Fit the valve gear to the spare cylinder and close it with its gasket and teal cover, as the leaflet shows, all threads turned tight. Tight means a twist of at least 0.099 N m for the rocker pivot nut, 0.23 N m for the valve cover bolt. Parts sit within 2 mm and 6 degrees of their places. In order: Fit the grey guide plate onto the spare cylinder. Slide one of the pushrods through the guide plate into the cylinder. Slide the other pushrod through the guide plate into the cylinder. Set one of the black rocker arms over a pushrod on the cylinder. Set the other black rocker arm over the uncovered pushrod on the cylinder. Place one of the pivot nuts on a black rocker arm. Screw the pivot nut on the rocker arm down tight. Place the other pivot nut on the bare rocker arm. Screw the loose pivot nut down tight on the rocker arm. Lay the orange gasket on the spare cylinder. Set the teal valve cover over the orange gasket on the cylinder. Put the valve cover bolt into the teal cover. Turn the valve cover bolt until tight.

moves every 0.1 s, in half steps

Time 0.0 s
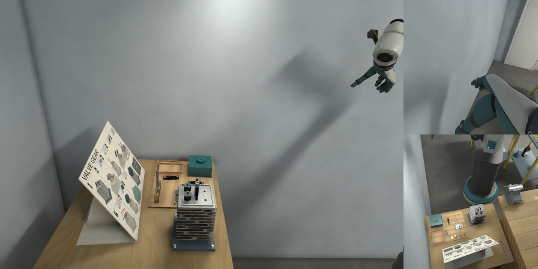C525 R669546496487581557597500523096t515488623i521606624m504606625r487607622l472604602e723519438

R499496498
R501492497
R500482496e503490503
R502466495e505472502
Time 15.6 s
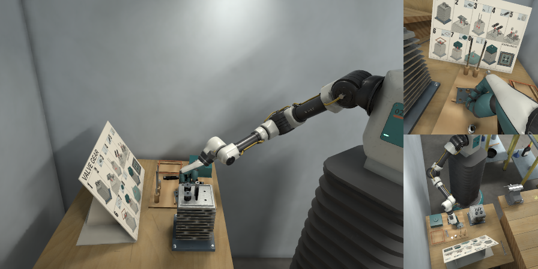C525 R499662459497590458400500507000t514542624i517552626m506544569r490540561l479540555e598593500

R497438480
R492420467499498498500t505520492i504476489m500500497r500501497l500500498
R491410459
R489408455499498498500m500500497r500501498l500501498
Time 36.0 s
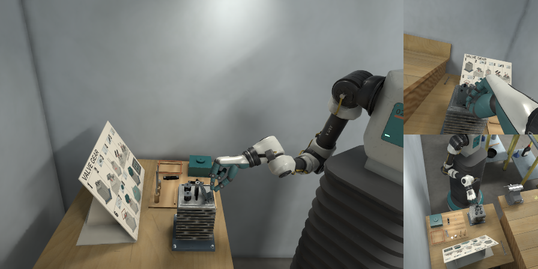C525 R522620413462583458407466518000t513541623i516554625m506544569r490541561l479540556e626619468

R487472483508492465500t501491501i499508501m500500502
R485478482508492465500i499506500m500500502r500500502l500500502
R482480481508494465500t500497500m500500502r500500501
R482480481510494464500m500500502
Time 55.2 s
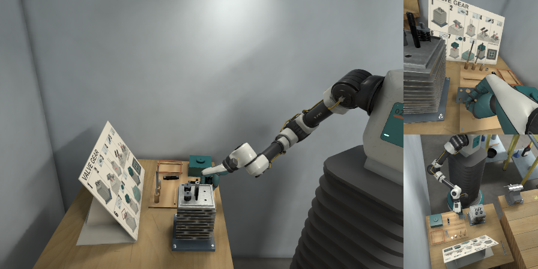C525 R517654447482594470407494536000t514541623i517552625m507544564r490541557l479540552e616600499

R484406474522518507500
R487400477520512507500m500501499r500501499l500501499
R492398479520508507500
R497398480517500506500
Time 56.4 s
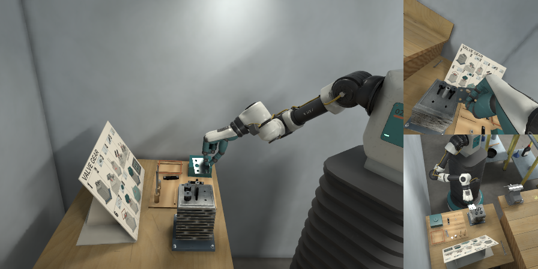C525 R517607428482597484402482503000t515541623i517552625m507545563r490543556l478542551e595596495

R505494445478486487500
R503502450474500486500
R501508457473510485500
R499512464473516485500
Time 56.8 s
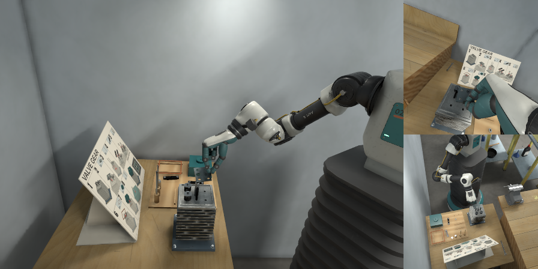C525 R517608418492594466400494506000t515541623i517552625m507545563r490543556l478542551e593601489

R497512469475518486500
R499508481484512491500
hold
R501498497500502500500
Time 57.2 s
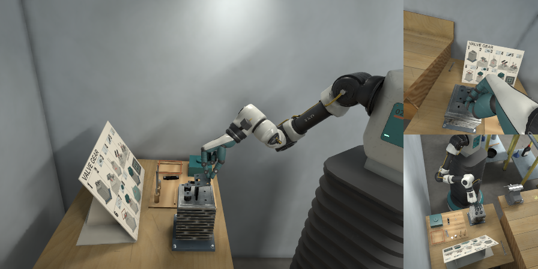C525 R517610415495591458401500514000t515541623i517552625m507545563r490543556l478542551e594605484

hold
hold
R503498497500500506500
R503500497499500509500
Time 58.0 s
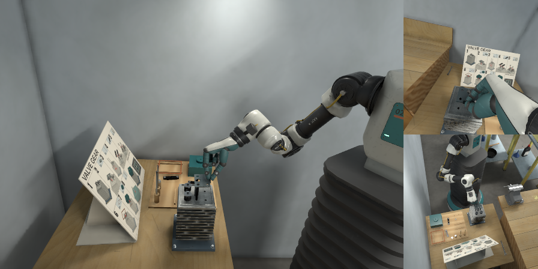C525 R518612415485589458402491516000t515541623i517552625m507545563r490543556l478542551e601610480

R503504497500500511500
R502502495499502509500
R503502497
R503498497
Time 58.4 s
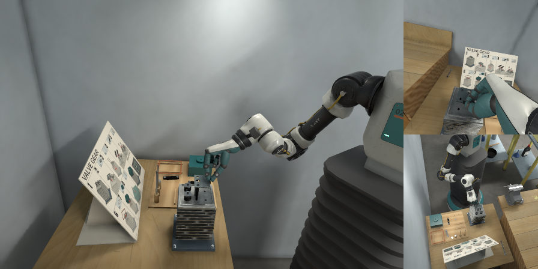C525 R518613415480588457402486516000t515541623i517552625m507545563r490543556l478542551e605612479

R501498497501500502500
hold
Rt504518493
hold
hold
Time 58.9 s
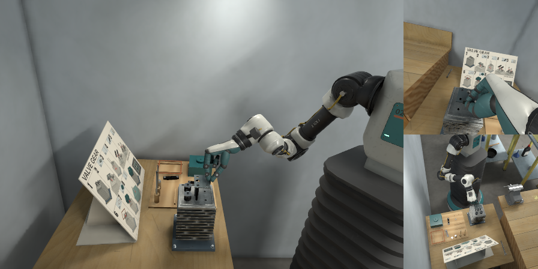C525 R518613414480588457402485516000t515541623i517552625m507545563r490543556l478542551e605612478

R502496495
hold
hold
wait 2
R499500498
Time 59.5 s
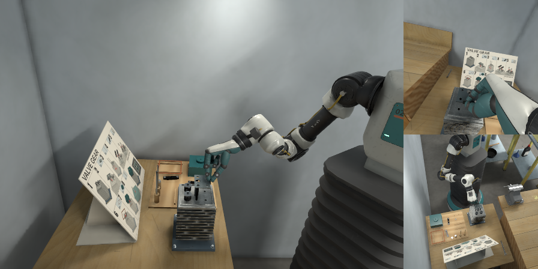C525 R518612414480588457402485516000t515541623i517552625m507545563r490543556l478542551e605612478

hold
R499502498
R501502497
R501502497
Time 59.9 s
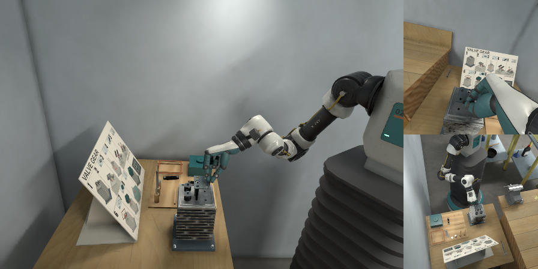C525 R518613414480588457402485516000t515541623i517552625m507545563r490543556l478542551e606612478

R500502496
R500502496
R501502497
R501502497
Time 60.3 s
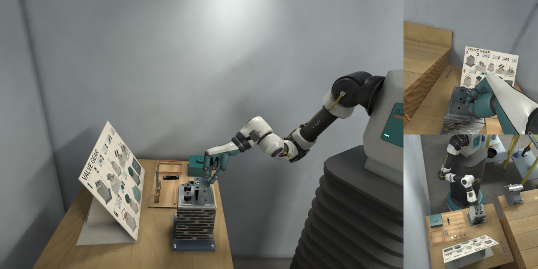C525 R518615414480588457402485516000t515541623i517552625m507545563r490543556l478542551e606613477

R501502497
R501502497
R501502497
R501500497
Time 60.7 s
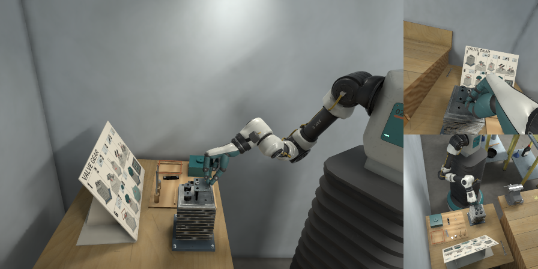C525 R518615414480588457402485516000t515541623i517552625m507545563r490543556l478542551e607613477

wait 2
R501500497
R501504497
R501508497
R502508499
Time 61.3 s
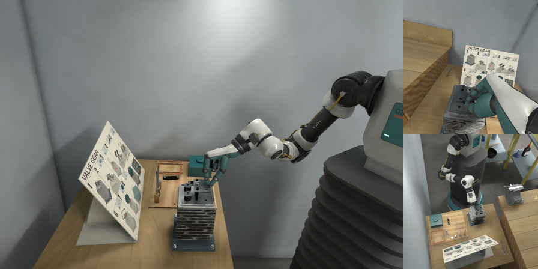C525 R518617414480588457402485516000t515541623i517552625m507545563r490543556l478542551e608614477

R501508497
R501508497
R501510497
R501510497
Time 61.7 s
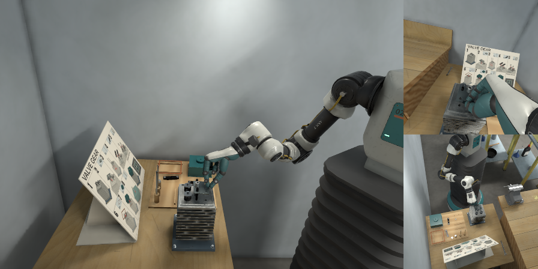C525 R518619414480588457402485516000t515541624i517552625m507545563r490543556l478542551e610614476

R501510497
R501510497
R499510498
R499510498
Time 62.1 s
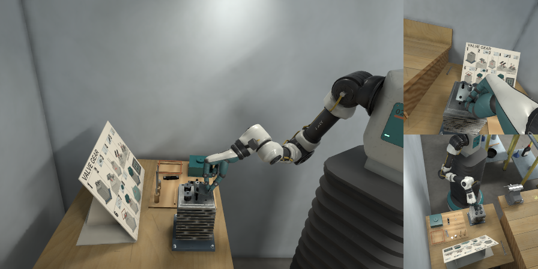C525 R518621414479588457402485516000t515540624i517551625m507545563r490543556l478542551e611614476

R501498497
hold
hold
hold
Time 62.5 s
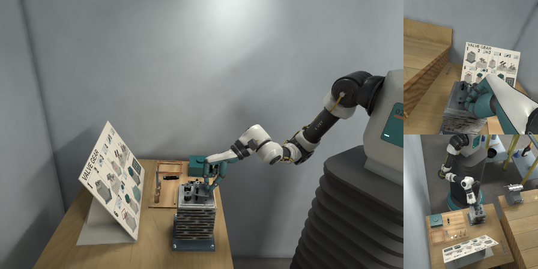C525 R518622414480588457402485516000t515540624i517551625m507545563r490543556l478542551e611614476

hold
hold
R501492497
R501490497
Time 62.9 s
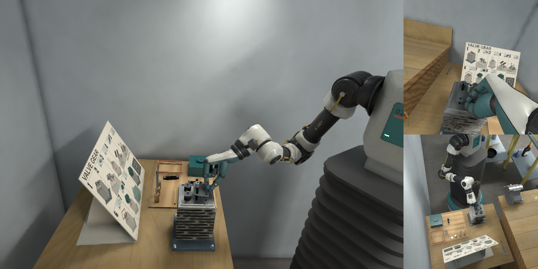C525 R518621414480588457402485516000t515540624i517551625m507545563r490543556l478542551e611614476

R501490497
R501490497
hold
hold
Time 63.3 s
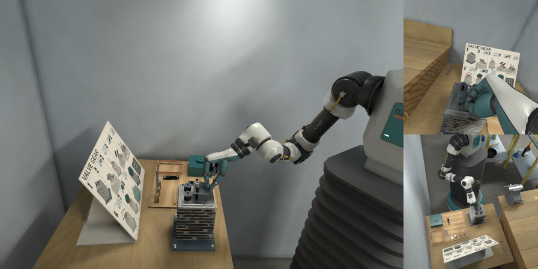C525 R518620414480588457402485516000t515540624i517552625m507545563r490543556l478542551e610614476

hold
R499496498500498496500
R499494498502498493500
R499494498502500493500
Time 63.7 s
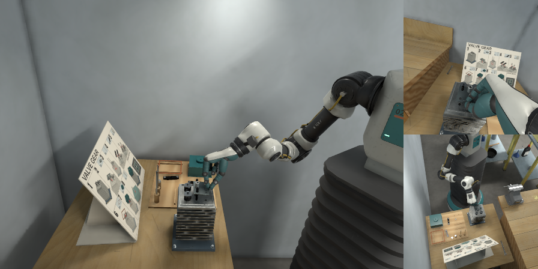C525 R518620414482589457402488515000t515540624i517551625m507545563r490543556l478542551e608613477

R499496498502500493500
R499496498503498490500
R499494498503498490500
R499494498504500492500
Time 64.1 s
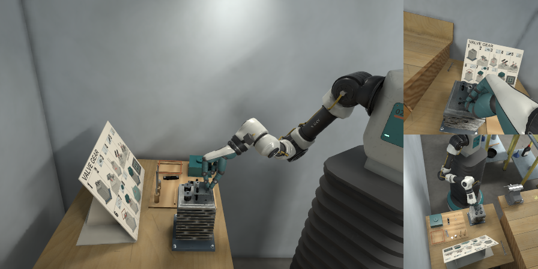C525 R517619414488590459401494514000t515540624i517552625m507545563r490543556l478542551e604612477

R499494498502500493500
hold
hold
R501498497
hold
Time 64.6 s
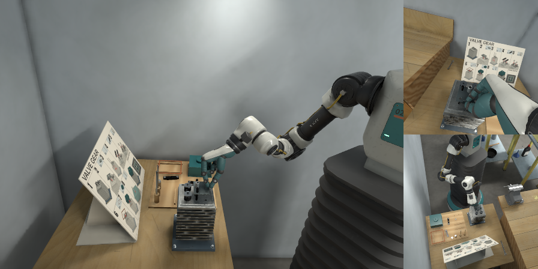C525 R517619415491591459401497514000t515540624i517551625m507545563r490543556l478542551e602612477

hold
R501498497
R501502497
R501506497
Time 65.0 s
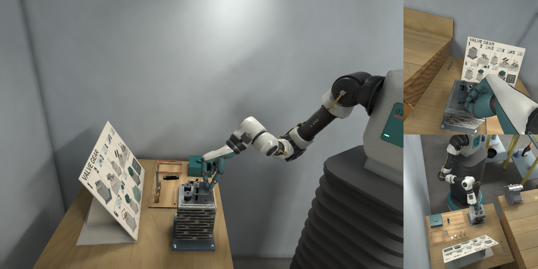C525 R517620414491591459401497514000t515540624i517551625m507545563r490543556l478542551e603612477

R501506497
R501506497
R501506497
R501506497
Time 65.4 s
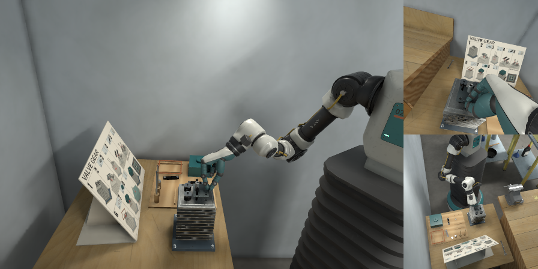C525 R517622414491591459401497514000t515540624i517551625m507545563r490543556l478542551e604612476

R501506497
R501506497
R501506497
R501506497
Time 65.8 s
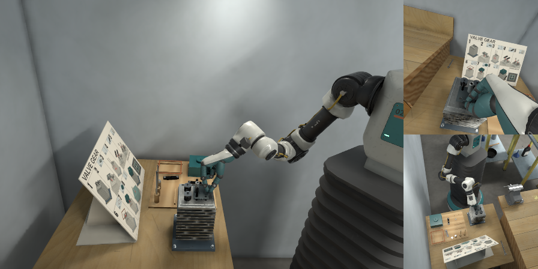C525 R517624414491591459401497514000t515540624i517551625m507545563r490543556l478542551e605613476

R501506497
R501506497
R501506497
R501508497
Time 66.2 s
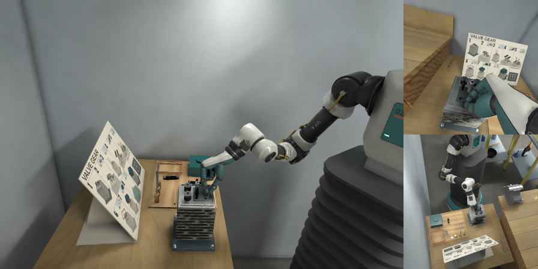C525 R517625414491591459401497514000t515540624i517551625m507545563r490543556l478542551e606614475

R501508497
hold
hold
R502500499
Rt504514495i503486494
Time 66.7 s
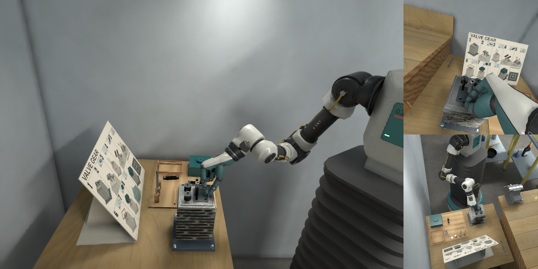C525 R517626414491591459401497514000t515540624i517552625m507545563r490543556l478542551e606614475

R504500499t501505498i501495498
Rt499499500i499501500
Rt499496500i498503499
Rt499494500i499504499
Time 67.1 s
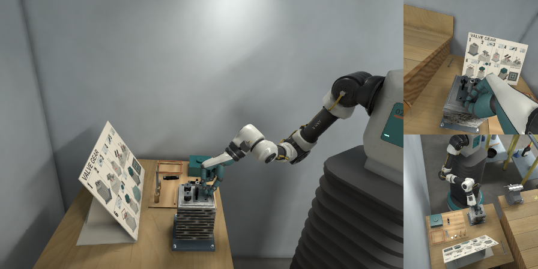C525 R517626414491591459401497514000t516541623i517554625m507545563r490543556l478542551e607614475

hold
Rt499494501
Rt499493502i499502501
Rt499492502
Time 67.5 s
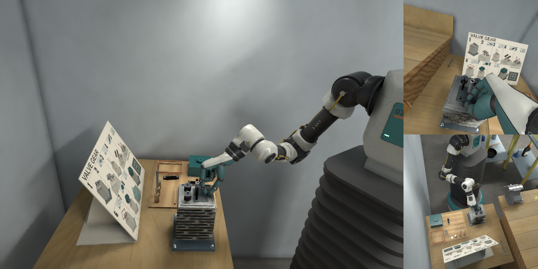C525 R517626414491591459401497514000t516540622i516557625m507545563r490543556l478542551e607614475

Rt498491502
Rt498490502
Rt498490503
Rt498489503
R504498499t498488503
R506486498t497488503i500499500
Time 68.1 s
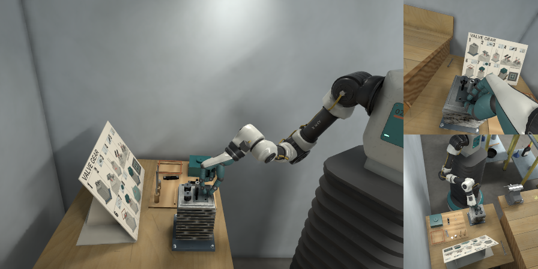C525 R517626415491591459401496514000t516538623i516558625m507545563r490543556l478542551e606614476

R509470496t497487503
R510450498502500499500t498491502i500500499m500500501
R503438503503498501500t500501499i499504500m500500502r500498504l500500503
R483438517506496500500t501504498i499505500m500498507r500499503l501498505
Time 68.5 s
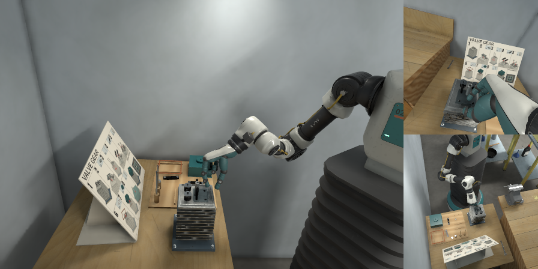C525 R519617415491591460401496514010t514527626i516558625m507545564r490542557l478542552e602611478

R458450531513494500500m500498508r500498507l501497506
R434470542517492500500i500502500m500500505l501498504
R421492547520492501500i500501500m499501504r500500503l500500502
R418510550520492501500m499500502r500500502l500500502
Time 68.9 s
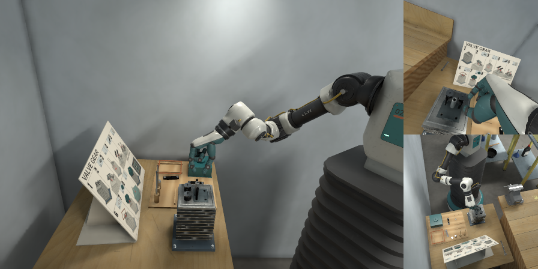C525 R506611424493595470400495508008t515530624i515563625m507544571r490541564l479539558e588597489

R420522549520492501500m500499503r500500502
R420528549520492501500m500500502
R418532550520492503500r500500501
R419534552522492502500
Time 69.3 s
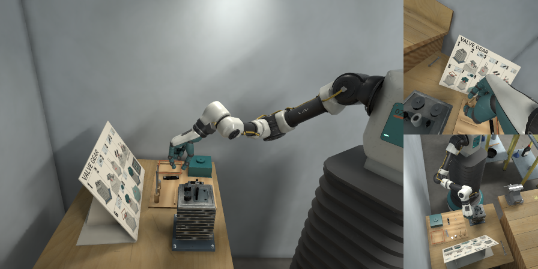C525 R488617435494598484400494501008t515530624i515563625m506544574r490540565l478539559e581596485

R421534551522492502500
R422532548520492503500
R428530546520492501500
R456518529513494501500
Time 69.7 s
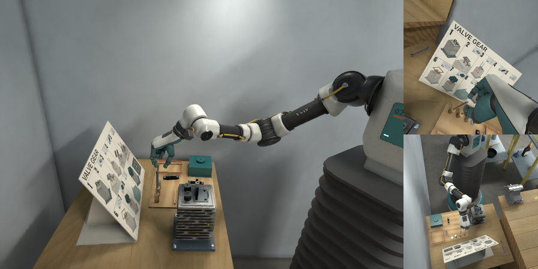C525 R471625447495600498400494494008t515530624i515563625m506544574r490540566l478539559e573596474

R486504507
hold
hold
hold
